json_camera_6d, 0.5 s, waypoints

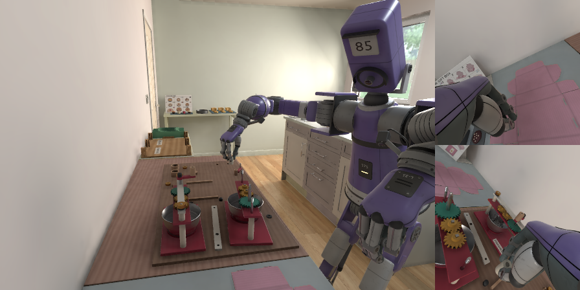R 58 53 1001, -1 97 26, -77 16 -62, 9, tips 15 34 124, 24 56 125, 6 59 125, -10 43 56. L 253 170 382, 0 96 28, 87 -14 47, 0, tips 14 -41 124, 24 -50 125, 6 -50 125, -10 -41 61. Base. Camera 542, 0 -96 -28
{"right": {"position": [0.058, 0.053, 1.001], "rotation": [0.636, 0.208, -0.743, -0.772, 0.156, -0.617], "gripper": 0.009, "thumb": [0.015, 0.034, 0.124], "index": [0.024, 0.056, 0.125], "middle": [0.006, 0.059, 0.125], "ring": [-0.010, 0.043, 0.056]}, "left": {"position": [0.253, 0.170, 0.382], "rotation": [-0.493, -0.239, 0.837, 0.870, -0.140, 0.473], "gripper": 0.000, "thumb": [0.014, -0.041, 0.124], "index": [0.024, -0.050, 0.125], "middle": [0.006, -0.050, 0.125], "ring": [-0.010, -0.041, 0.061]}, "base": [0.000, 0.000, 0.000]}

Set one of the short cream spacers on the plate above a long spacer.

{"right": {"position": [0.104, 0.060, 0.958], "rotation": [0.816, 0.144, -0.560, -0.578, 0.196, -0.792], "gripper": 0.000, "thumb": [0.017, 0.050, 0.118], "index": [0.022, 0.047, 0.122], "middle": [0.006, 0.050, 0.121], "ring": [-0.010, 0.042, 0.056]}, "left": {"position": [0.252, 0.170, 0.382], "rotation": [-0.493, -0.239, 0.837, 0.870, -0.139, 0.473], "gripper": 0.000, "thumb": [0.015, -0.044, 0.123], "index": [0.023, -0.048, 0.124], "middle": [0.006, -0.048, 0.124], "ring": [-0.010, -0.041, 0.061]}, "base": [0.000, 0.000, 0.000]}
